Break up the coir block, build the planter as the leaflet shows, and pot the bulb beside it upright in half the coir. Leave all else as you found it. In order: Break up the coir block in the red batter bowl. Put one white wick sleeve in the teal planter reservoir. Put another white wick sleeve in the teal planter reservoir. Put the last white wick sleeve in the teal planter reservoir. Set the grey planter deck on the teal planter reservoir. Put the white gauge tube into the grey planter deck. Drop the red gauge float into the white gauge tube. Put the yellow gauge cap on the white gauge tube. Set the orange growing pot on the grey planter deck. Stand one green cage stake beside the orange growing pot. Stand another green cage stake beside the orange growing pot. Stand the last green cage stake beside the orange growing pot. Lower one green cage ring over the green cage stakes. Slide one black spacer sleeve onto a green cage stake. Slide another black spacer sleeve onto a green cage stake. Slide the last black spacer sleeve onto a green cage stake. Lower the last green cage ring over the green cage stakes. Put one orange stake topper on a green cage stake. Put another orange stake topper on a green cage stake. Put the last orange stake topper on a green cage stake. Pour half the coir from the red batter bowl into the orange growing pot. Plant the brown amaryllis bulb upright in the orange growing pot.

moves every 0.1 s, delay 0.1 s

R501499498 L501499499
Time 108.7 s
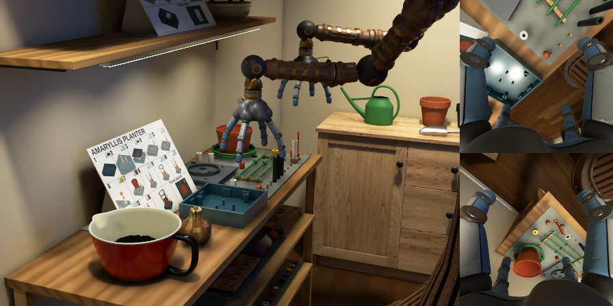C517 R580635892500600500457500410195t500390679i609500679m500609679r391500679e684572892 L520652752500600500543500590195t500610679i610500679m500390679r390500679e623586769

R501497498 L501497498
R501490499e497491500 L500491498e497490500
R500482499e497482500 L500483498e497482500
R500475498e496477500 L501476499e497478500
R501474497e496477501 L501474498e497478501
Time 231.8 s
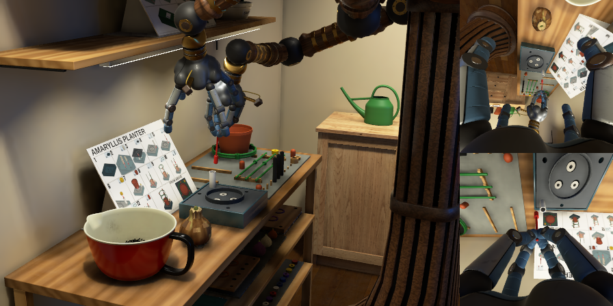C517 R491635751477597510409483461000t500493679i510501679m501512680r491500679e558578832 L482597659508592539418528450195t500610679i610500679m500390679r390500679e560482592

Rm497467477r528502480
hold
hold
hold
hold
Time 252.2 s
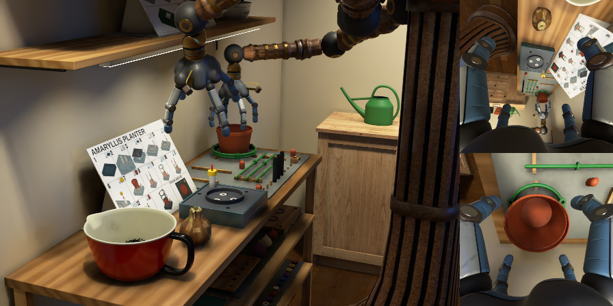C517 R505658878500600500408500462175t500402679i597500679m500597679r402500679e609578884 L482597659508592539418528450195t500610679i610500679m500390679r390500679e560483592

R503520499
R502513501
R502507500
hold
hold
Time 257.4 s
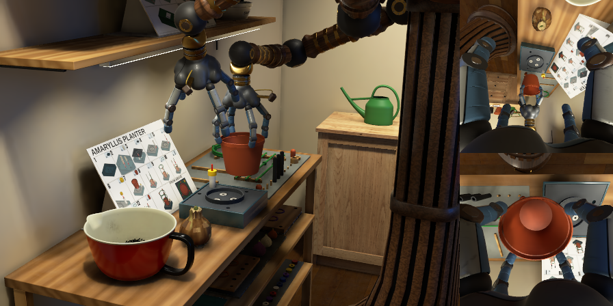C517 R510640751501600501408501462147t500415679i583500679m501581679r417499679e563581840 L482597659508592539418528450195t500610679i610500679m500390679r390500679e560482592

R480510455e480497456
R480510456i482495500m496484500e483496455
R481511459e486496457
R484512465e490498462
R491508480
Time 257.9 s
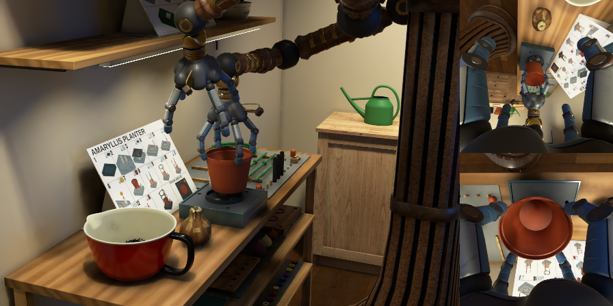C517 R498647724501600501408502462147t500415679i583500679m501581679r417499679e553579815 L482598659508592539418528450195t500610679i610500679m500390679r390500679e560482592

hold
hold
hold
R501499501499500501500
hold
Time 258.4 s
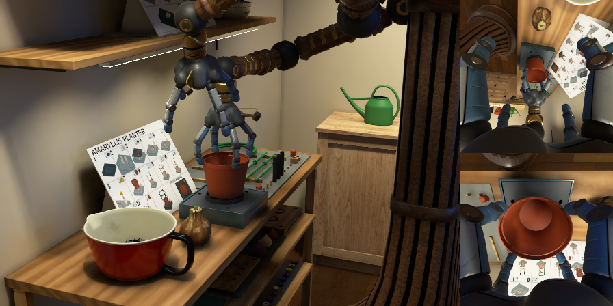C517 R496649721500600500408500462147t500415679i583500679m500581679r417499679e552579810 L482597659508592539418528450195t500610679i610500679m500390679r390500679e560482592

Ri482495500m495484500
R500501500
R500503500
R501504500
R502505501
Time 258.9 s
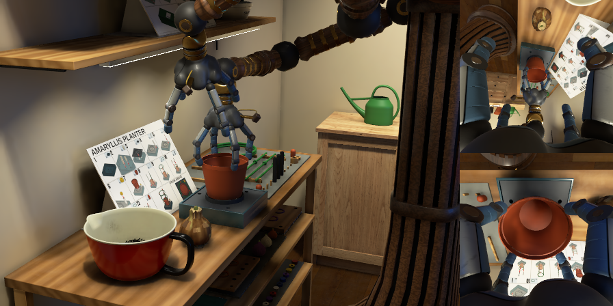C517 R496650721500600500408500462147t500415679i583500679m500581679r416499679e552580810 L482598659508592539418528450195t500610679i610500679m500390679r390500679e560482592

R502507501
R501507501
R501503500
hold
Ri483494499
hold
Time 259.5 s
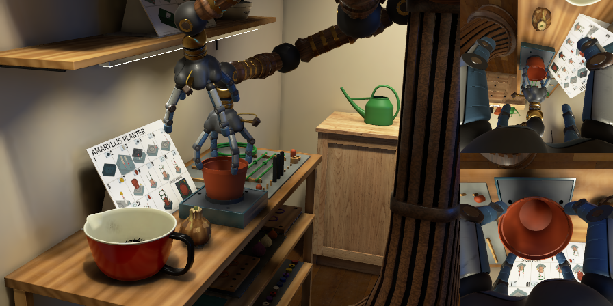C517 R496653721500600500408500462147t500414679i583499679m500581679r416499679e552581809 L482597659508592539418528450195t500610679i610500679m500390679r390500679e560482592

Rt500506500i491497500m497492500r509502500
Rt500501500i500501500m500500501r500500501
Rt500499500i501500500m500501500r499500500
Rt500499500i502500500m500502500r499500500
Rt500498500i502499500m500502500r498500500
Rt500497500i502499500m500503500r497500500
Rt500493500i508500500m500509500r492501500
Rt500493500i509500500m500511500r492501500
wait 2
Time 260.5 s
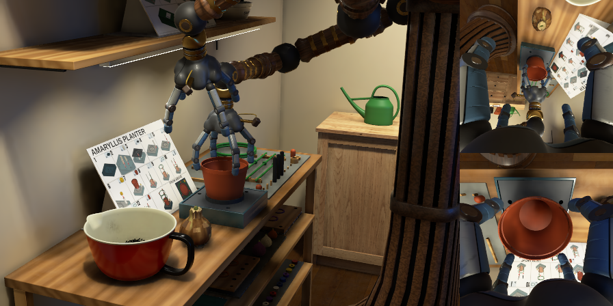C517 R496653721500600500408500462167t500405679i593500679m500592679r407499679e552581809 L482597659508592539418528450195t500610679i610500679m500390679r390500679e560482592

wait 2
Rt500501500
hold
R502492500
R502479500
R501477501
R501488501
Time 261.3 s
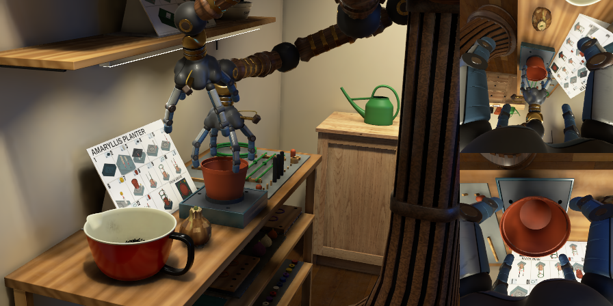C517 R496649721499600500408499462169t500405679i594500679m500595679r406500679e552580810 L482597659508592539418528450195t500610679i610500679m500390679r390500679e560482592

hold
hold
hold
B491499500
B476497500
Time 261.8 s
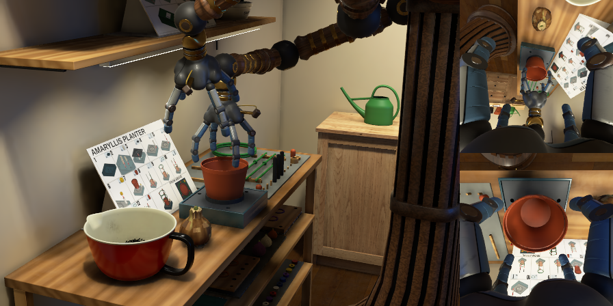C517 R496646721500600500408500462170t500406679i594500679m500595679r406500679e551579810 L482598659508592539418528450195t500610679i610500679m500390679r390500679e560482592

R505497499 B463495500
B460494500
B468495500
B485498500
hold
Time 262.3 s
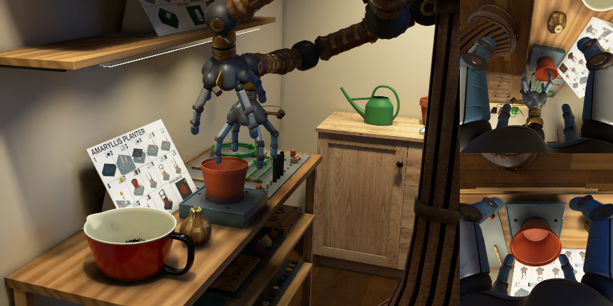C517 R515645713499600500408499462170t500406679i594500679m500595679r406500679e567579804 L502596651507592539418527450195t500610679i610500679m500390679r390500679e577482586

hold
hold
hold
hold
hold
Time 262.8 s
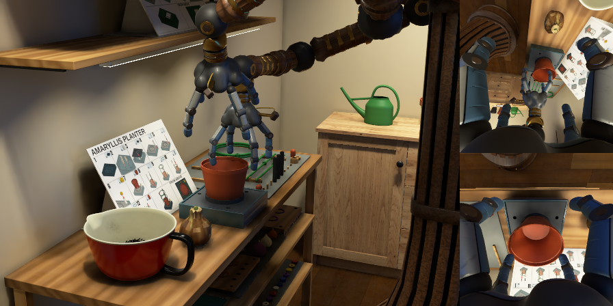C517 R510647715500600500407500462170t500406679i594500679m500595679r406500679e567579804 L496598653508592538418528450195t500610679i610500679m500390679r390500679e575482586

hold
hold
hold
R506500524499492501500t500502500i497500500m500499499r502500500 L500500501
R514499546499485503500t500508500i492500500m500493499r508500500
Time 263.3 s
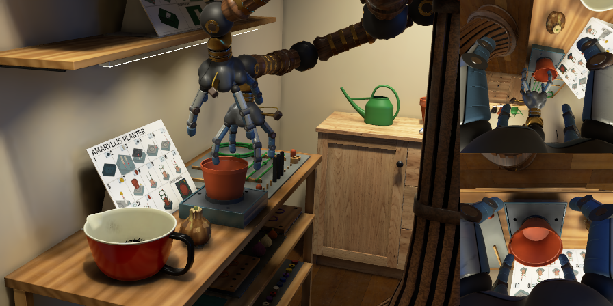C517 R512646714500600500408500462170t500406679i594500679m500595679r406500679e568579803 L498598652508592539418528450195t500610679i610500679m500390679r390500679e576483586

R517498556499483503500t500512500i487500500m500489500r512500500e518502555
R518498555499482502500t500510500i487500500m500488500r512500500
R516499554499482502500t500506500i487500500m500487500r512500500
R515502553499482502500t500504500i487500500m500488500r512500500e527501549
R515503553499482502500t500504500i487500500m500488500r512500500e529498548
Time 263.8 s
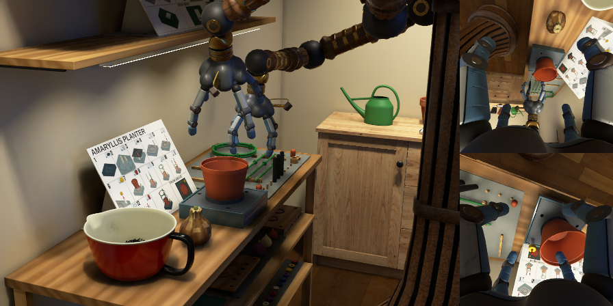C517 R520646745494600496427493432141t500418679i577500679m500579679r421500679e579581832 L498597652508592539418528450195t500610679i610500679m500390679r390500679e577482586

R516502554499482502500t500507500i488500500m500488500r512500500e531497546
R516502554499483502500t500508500i488500500m500488500r512500500e533496543
R516502554500483502500t500509500i488500500m500488500r512500500e535496540
R516503553500483502500t500511500i488500500m500488500r512500500e537494539
R516504552499483502500t500512500i488500500m500488500r512500500e538493536
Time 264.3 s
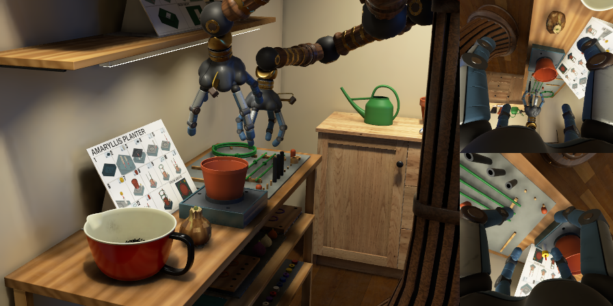C517 R528648774491599492455488412113t500429679i559500679m500562679r439500679e598580858 L498597652508592539418528450195t500610679i610500679m500390679r390500679e576483586

R516503552499483502500t500512500i488500500m500488500r512500500e540492534 L501499500
R516503553499482502500t500512500i488500500m500488500r512500500e540491531
R516504553499482503500t500512500i488500500m500488500r512500500e540491527
R515506552499483503500t500512500i488500500m500488500r512500500
R515510549499483502500t500512500i488500500m500488500r512500500
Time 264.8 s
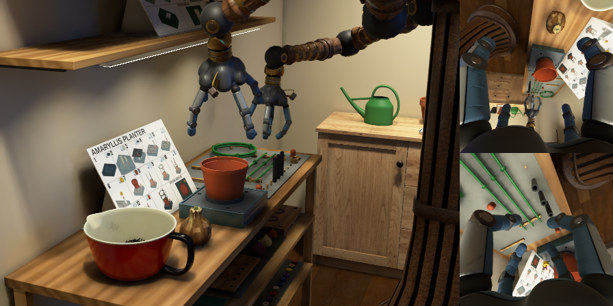C517 R536650803489598486488484402076t500449679i541500679m500544679r457500679e622576877 L498597652508592539418528450195t500610679i610500679m500390679r390500679e576483585

R515516547499482502500t500512500i488500500m500488500r513500500
R514523544499482503500t500512500i488500500m500488500r513500500
R513528541499483503500t500512500i495500500m500489500r506500500e526500508
R513533539500483503500t500512500i495500500m500494500r506500500
R512536537500483503500t500503500i497500499m500498499r503500499
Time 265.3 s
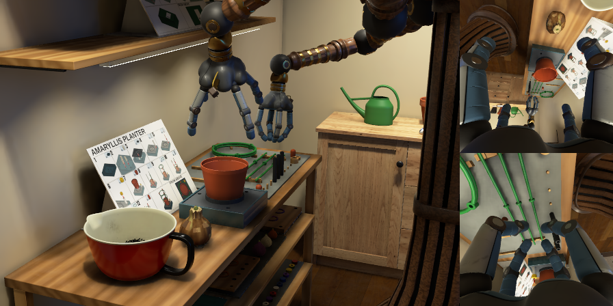C517 R543663827490597480522482404040t500468679i527500679m500527679r472500679e641575885 L498597652508592539418528450195t500610679i610500679m500390679r390500679e576483585

R510537528499487502500t500502498i491500497m500493497r509500497
R507534519500492502500t500502500i499500500m500498500r502500500
R504521509501496501500t500504501
R502506502t500503501
Rt500501500i500501500m500499500r501500500
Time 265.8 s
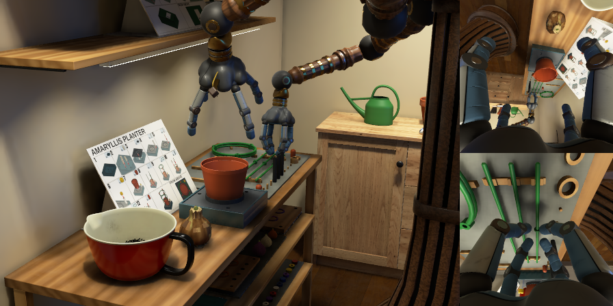C517 R546679838491597477539482410030t500473679i523500679m500524679r477500679e648581884 L498597652508592539418528450195t500610679i610500679m500390679r390500679e576483585

R501499500500500500500t500502500i500501500m499500500r499500500
Rt500502500
Rm500501500
hold
hold
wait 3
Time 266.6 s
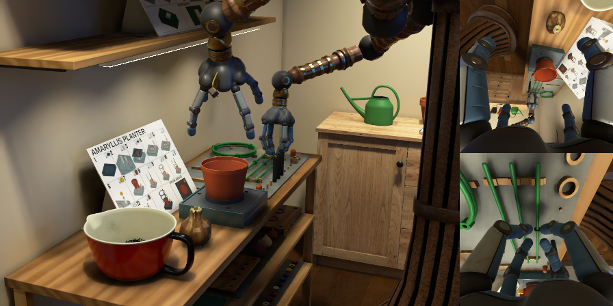C517 R546679838491597477539482410028t500476679i524500679m500524679r476500679e648581884 L498597652508592539418528450195t500610679i610500679m500390679r390500679e576483585

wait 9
R502499500
hold
R502499500
hold
hold
R502509501
R502519501
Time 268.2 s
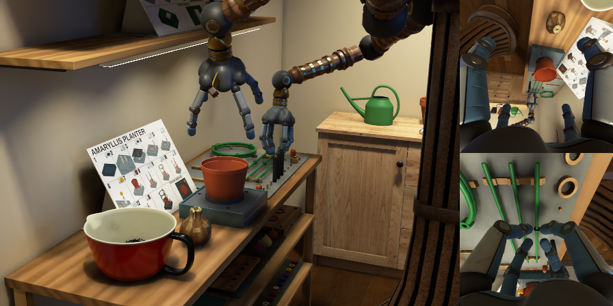C517 R546679838491597477539483410028t500476679i524500679m500524679r476500679e648581884 L498597652508592539418528450195t500610679i610500679m500390679r390500679e576483585

R503521500
R503518500e498507496
R502513500e497504497
R501509501t500503500i497500500m500497500r503500500
R501505500t500505500i495500500m500495500r505500500
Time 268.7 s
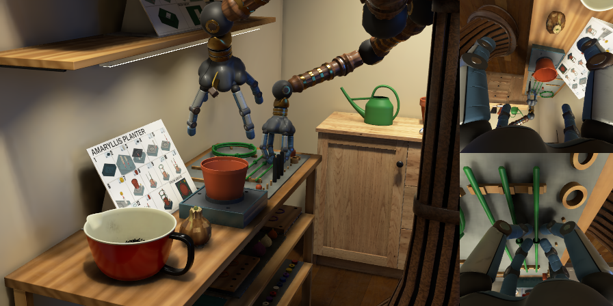C517 R547689838491597477539482410028t500476679i523500679m500524679r476500679e647585882 L498597652508592539418528450195t500610679i610500679m500390679r390500679e576483585

Rt500505500r506500500
Rt500505500i495500500m500495500r506500500
Rt500505500i495500500m500494500r506501500
Rt500505500i495500500r506501500
Rt500501499i499500499m500498499r502500499
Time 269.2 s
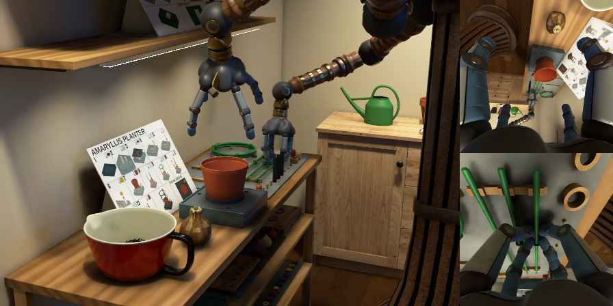C517 R547689838491597478539483410016t500483679i518500679m500518679r483500680e647586882 L498597652508592539418528450195t500610679i610500679m500390679r390500679e576483585

Rt500504497i494499496m499493496r507500495
Rt500507495i488499493m499488493r512500492
Rt500510494i485499491m499485491r515501491
Rt500509495i486499492
Rm498488493r513502493
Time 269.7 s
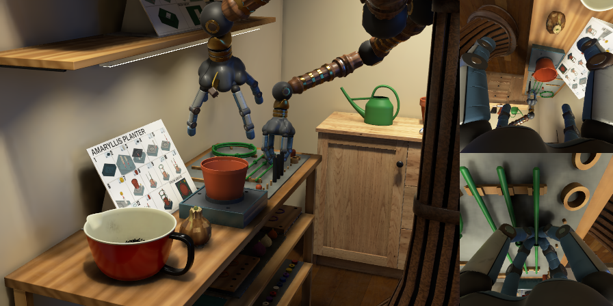C517 R547690838491597477539482410010t500485678i515501678m501515678r486498678e647586882 L498597652508592539418528450195t500610679i610500679m500390679r390500679e576483585

R501497501t500507497i490499495m498491495r510503495
R501484501t500505497i492498496m497493496r508503496
R501470501
R502463501t500505497m497492496
R501461501501499501500t500506497i491498495m497490495r510503495e501479510
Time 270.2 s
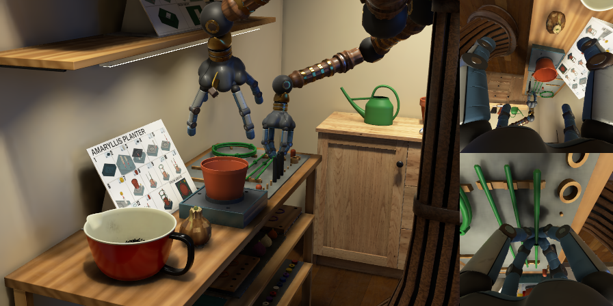C517 R547683838491597478539483410010t500486677i514501678m502515678r486498678e648583883 L498597652508592539418528450195t500610679i610500679m500390679r390500679e576483585

R500458502503494504500t500507497i489498494m497489494r512503494e502475511
R498453504506490507500t500508496i488497493m497487493r513503492e504471512
R497450505508487509500e505469512
R496451505509485510500m496487493r513504493e506469511
R491455500509485511500e499473507
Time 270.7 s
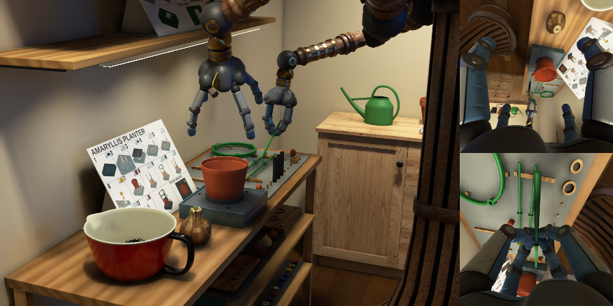C517 R545656840482597486555498416009t500486677i514501677m502515678r486498678e651568890 L498598652508592539418528450195t500610679i610500679m500390679r390500679e576483585

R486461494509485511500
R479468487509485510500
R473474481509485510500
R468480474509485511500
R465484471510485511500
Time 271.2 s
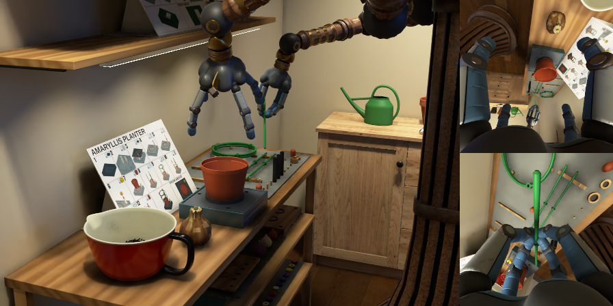C517 R533637834466594496574524437009t500486677i514501677m501515678r486498678e646556892 L498597652508592539418528450195t500610679i610500679m500390679r390500679e576483585

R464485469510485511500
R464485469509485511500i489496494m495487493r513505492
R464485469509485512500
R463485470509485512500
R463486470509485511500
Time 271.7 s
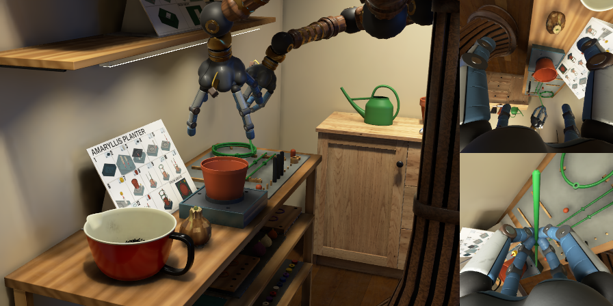C517 R511629817448585500581550468008t500486677i514501677m502515678r486498678e626553886 L498597652508592539418528450195t500610679i610500679m500390679r390500679e576483585

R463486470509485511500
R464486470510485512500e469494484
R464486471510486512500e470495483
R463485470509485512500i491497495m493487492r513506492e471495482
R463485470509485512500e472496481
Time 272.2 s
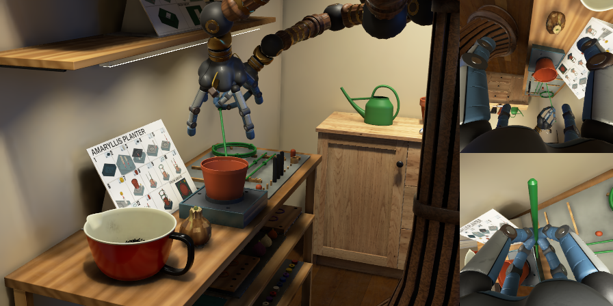C517 R491622801433574499574567498007t500487677i513500677m502514678r486498678e608550877 L498597652508592539418528450195t500610679i610500679m500390679r390500679e576483586

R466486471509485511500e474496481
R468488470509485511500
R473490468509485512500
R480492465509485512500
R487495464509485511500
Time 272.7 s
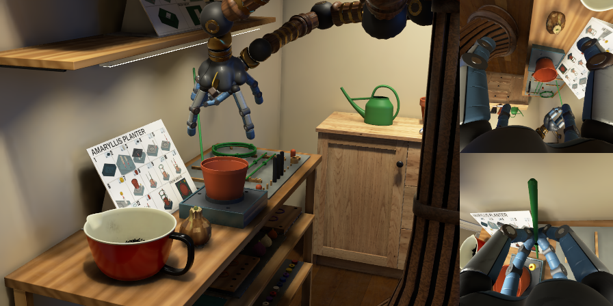C517 R470614781420559488553578533007t500487677i512500677m502514677r486498678e594547867 L498597652508592539418528450195t500610679i610500679m500390679r390500679e576483586

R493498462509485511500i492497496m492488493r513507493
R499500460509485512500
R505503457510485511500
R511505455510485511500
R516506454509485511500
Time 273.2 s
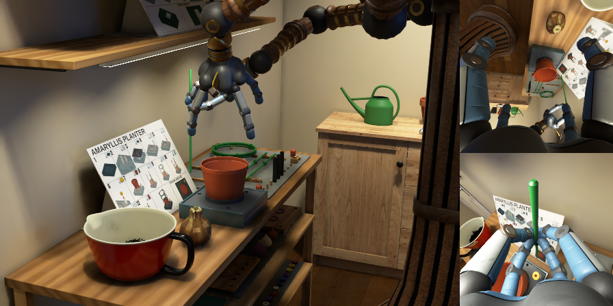C517 R467613760415547475526578557007t500487677i512500677m501514678r486498678e586551859 L498597652508592539418528450195t500610679i610500679m500390679r390500679e577483586

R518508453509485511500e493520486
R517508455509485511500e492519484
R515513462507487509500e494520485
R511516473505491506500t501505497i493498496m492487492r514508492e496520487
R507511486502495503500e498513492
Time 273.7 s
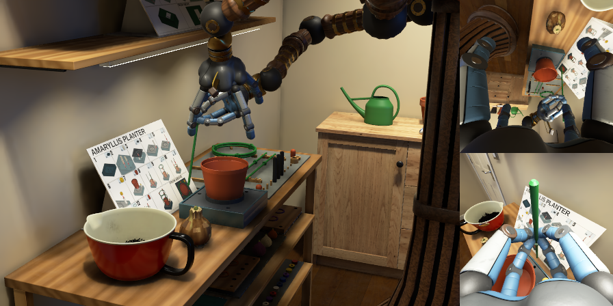C517 R476619733416535458492567573007t500487677i512500677m501514678r486498678e582560851 L498597652508592539418528450195t500610679i610500679m500390679r390500679e576482586

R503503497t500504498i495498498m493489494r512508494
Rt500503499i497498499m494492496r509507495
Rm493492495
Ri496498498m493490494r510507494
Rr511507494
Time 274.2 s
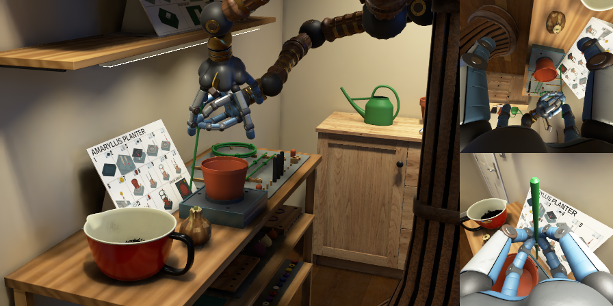C517 R477621731417534456489567574008t500487678i513500678m501515678r486499678e582564849 L498597652508592539418528450195t500610679i610500679m500390679r390500679e576482586

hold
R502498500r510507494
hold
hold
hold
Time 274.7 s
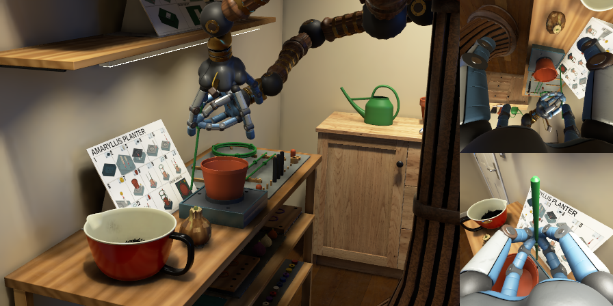C517 R477621731417534456489567574008t500487678i513500678m501515678r486499678e582563849 L498597652508592539418528450195t500610679i610500679m500390679r390500679e576483586

R500501500502500497500
R499502500504500493500
R499503499504500492500t500503497i495499497
R499503499503500492500t500505497i494499496m493488493r512507493
R500504499502500494500t500503498i495499497m493489494r511507494
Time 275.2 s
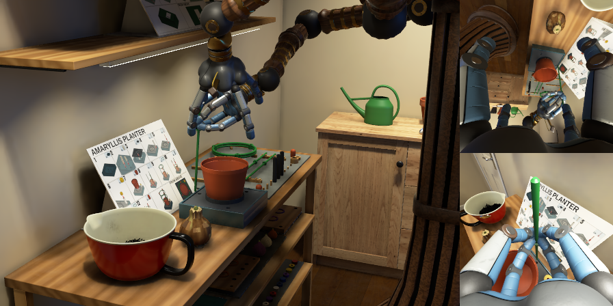C517 R476623730421544458495564577008t500487677i513500677m501515678r486499678e577554846 L498598652508592539418528450195t500610679i610500679m500390679r390500679e576483586

R500505501t500504498i495499497
R501507501t500503498i497499498m494491495r509506495
R502509501
R503513500i496499498m493491495r510507495
R502516500t500505497i494500497m492491495r510508495
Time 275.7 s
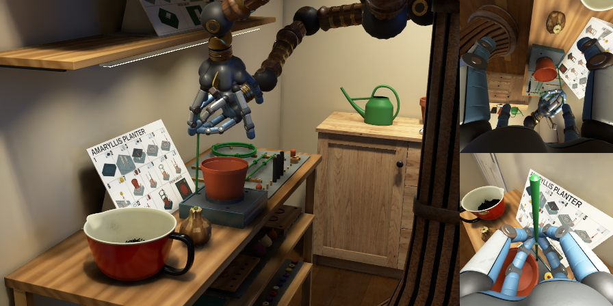C517 R475626730422547459497563577006t500487677i514498677m504512676r488496677e575551844 L498597652508592539418528450195t500610679i610500679m500390679r390500679e576482586

R501515500501500499500t500507497i489502494m496492496r510504495
Rt500508496i488503493m495492496r509506495
hold
Rm494494497r509507495
R501510502
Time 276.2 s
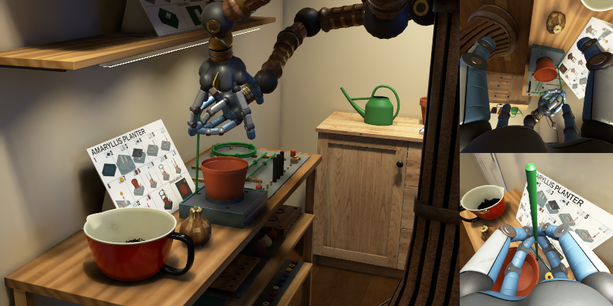C517 R476627730422547458497563577004t500484678i514496677m506508674r490493675e575552844 L498597652508592539418528450195t500610679i610500679m500390679r390500679e576483586

R501503501
R501495500
R501488499t500509495
R502483500m496492495
R503486500t500504498i494502496m497495497r506503497
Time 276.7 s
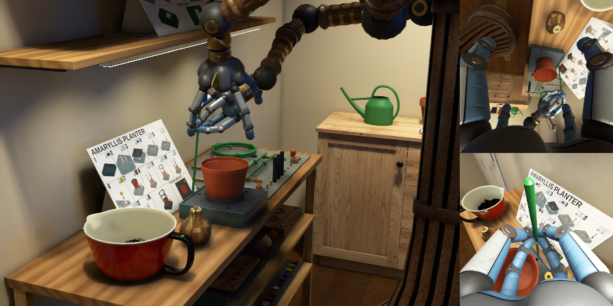C517 R475625730423548459498563578005t500487677i513498677m504511676r488496676e575549844 L498598652508592539418528450195t500610679i610500679m500390679r390500679e576483586

hold
Rm497494497
hold
Rr507502497
hold
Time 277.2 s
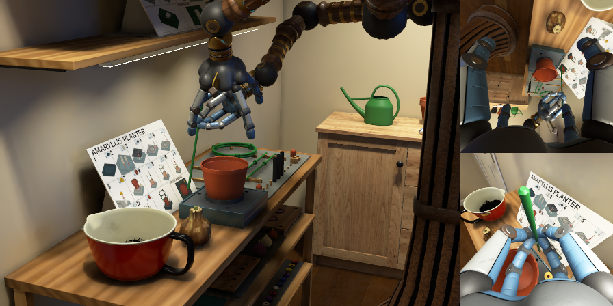C517 R476622730423548459498563578006t500487678i512499677m504512676r488497677e574546844 L498597652508592539418528450195t500610679i610500679m500390679r390500679e576482586

R501499500500500498500
R501499500501500493500m498493496r507501496
R500498499502500490500t500505497i493501496m498492496
R499498498502500489500
R499498499501500492500i492501495m499491495r509501495e492473485
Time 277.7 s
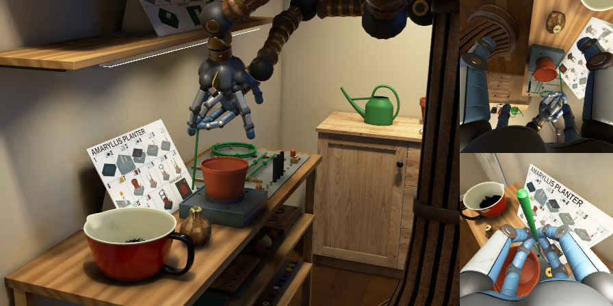C517 R475622730427555460503562579006t500487678i512499676m504512676r488496677e572537841 L498597652508592539418528450195t500610679i610500679m500390679r390500679e576482586

R500498501501500496500t500506496i491502494m499489494r510501494
Rt500505497i492502496m499491496r509501496
Rt500504498i495502497m499494497r506501497
hold
hold
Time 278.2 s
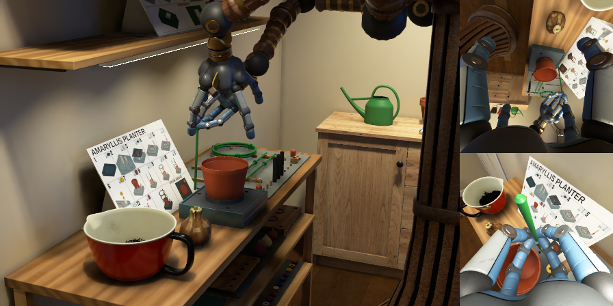C517 R475622730432561460508560579006t500487677i512498676m504512676r488496677e570529837 L498597652508592539418528450195t500610679i610500679m500390679r390500679e577483586

Ri494502497r505501497
R502500499
hold
Rm499494497
Rr505500498
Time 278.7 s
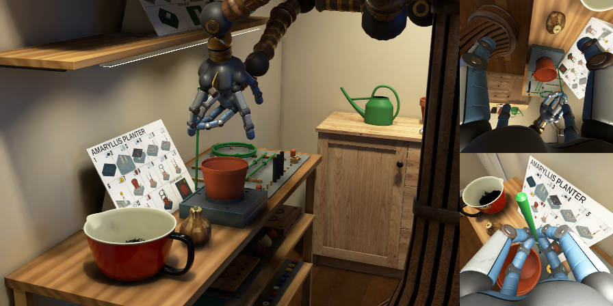C517 R475623729432561460508560580006t500487677i512498677m504512676r487496677e570529837 L498597652508592539418528450195t500610679i610500679m500390679r390500679e577483586

hold
hold
R502504501500500498500
R503508501500500496500m500495497
R502509501500500497500
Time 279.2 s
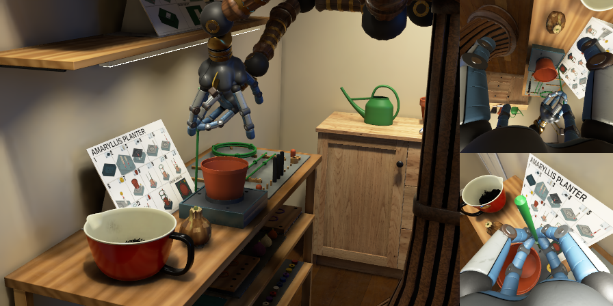C517 R475624730433563460509560580006t500487677i512498677m504512677r487496677e569529836 L498597652508592539418528450195t500610679i610500679m500390679r390500679e577483586

R502510501r504500498
R502513501m496494497r507501496
R502517502t500505497i493503496m494494497r509504495
R502516502t500507496i491504495m494494497r509506495
Rt500509495i490505494m493494497r510507495
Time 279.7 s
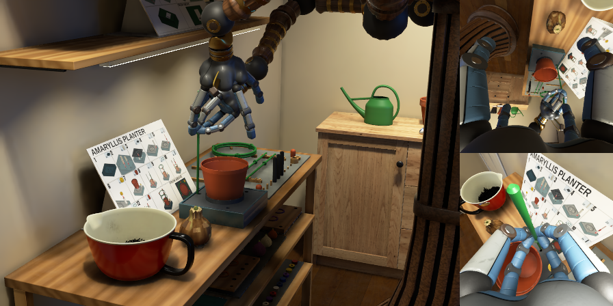C517 R475627729434563460509560579004t500485678i512495677m507508674r489493676e569531835 L499597652508592539418528450195t500610679i610500679m500390679r390500679e577483586

Rr510508495
hold
R500512502
R501504502
R502496501
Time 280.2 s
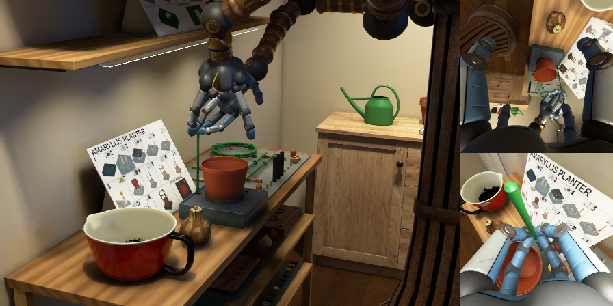C517 R475628729434563460510560579004t500484678i512494676m507508673r489492675e569531835 L498598652508592539418528450195t500610679i610500679m500390679r390500679e576483586

R502488499i490506494
R503483499
R503485500t500503498i495504498m495496498r507503497
Rm495495498
Ri495503497
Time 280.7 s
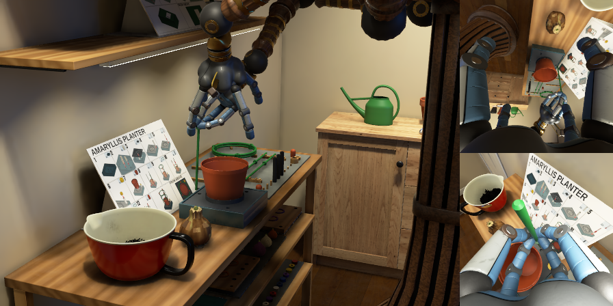C517 R475622729434564460510560580005t500487677i511497676m505512676r487497677e569525835 L498597652508592539418528450195t500610679i610500679m500390679r390500679e577483586

R502499500r508503496
R501500500
R500504499502500498500
R499507499503500496500
R500506499t500504498
